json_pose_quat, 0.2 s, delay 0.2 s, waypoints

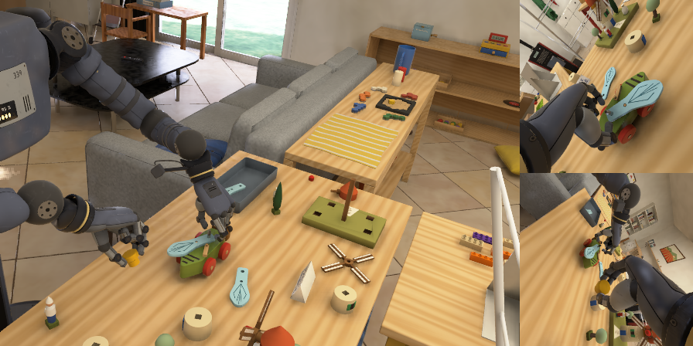R 488 -127 150, 39 9 -92, 25 95 20, 23, tips 16 28 124, 24 67 125, 6 65 125, -10 43 56, -22 42 51. L 561 112 66, 4 8 -100, -86 50 1, 22, tips 16 -22 107, 17 -73 108, 6 -44 68, -10 -41 59, -22 -40 54. Camera 912 -781 781, -24 84 -49, 94 33 11
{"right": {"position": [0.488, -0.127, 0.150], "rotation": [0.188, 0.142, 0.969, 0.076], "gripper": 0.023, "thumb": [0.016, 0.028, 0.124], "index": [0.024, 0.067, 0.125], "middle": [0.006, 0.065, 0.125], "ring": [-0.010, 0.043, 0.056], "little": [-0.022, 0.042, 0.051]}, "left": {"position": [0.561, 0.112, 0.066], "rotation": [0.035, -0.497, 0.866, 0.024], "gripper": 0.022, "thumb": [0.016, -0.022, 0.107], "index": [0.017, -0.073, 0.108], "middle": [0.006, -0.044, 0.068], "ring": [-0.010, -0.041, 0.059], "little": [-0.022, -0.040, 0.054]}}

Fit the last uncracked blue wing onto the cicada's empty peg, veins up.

{"right": {"position": [0.488, -0.126, 0.150], "gripper": 0.008, "thumb": [0.017, 0.046, 0.118], "index": [0.022, 0.056, 0.122], "middle": [0.006, 0.058, 0.122], "ring": [-0.010, 0.042, 0.056], "little": [-0.021, 0.041, 0.051]}, "left": {"position": [0.599, 0.094, 0.096], "rotation": [0.029, -0.584, 0.811, 0.015], "index": [0.017, -0.072, 0.108], "middle": [0.006, -0.044, 0.073], "ring": [-0.010, -0.040, 0.065], "little": [-0.021, -0.039, 0.060]}}
